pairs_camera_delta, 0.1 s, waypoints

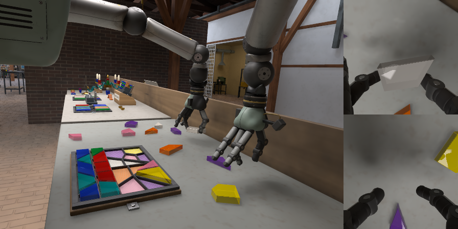R 213 122 617, -6 98 19, -87 4 -49, 45, tips 0 -33 145, 23 101 130, 0 30 146, -23 100 132. L 96 58 957, -7 98 20, 74 19 -64, 53, tips 0 36 145, 23 -84 143, 0 -34 146, -23 -81 144. Base. Camera 298, 5 -98 -19

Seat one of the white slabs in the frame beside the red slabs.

R: position x=-6 y=-2 z=+20 rotation rx=-0.1 ry=-0.7 rz=-0.3 grip=+2 thumb thumb_x=+0 thumb_y=-1 thumb_z=+0 index index_x=+0 index_y=+1 index_z=-2 middle middle_x=+0 middle_y=+2 middle_z=+0 ring ring_x=+0 ring_y=+2 ring_z=-2 | L: position x=-36 y=-8 z=-18 rotation rx=+0.2 ry=-13.2 rz=-2.6 grip=-15 thumb thumb_x=+0 thumb_y=-12 thumb_z=-2 index index_x=+0 index_y=-5 index_z=-4 middle middle_x=+0 middle_y=+17 middle_z=-3 ring ring_x=+0 ring_y=+0 ring_z=+0 | base forward=+0 left=+0 turn_left=+0.0
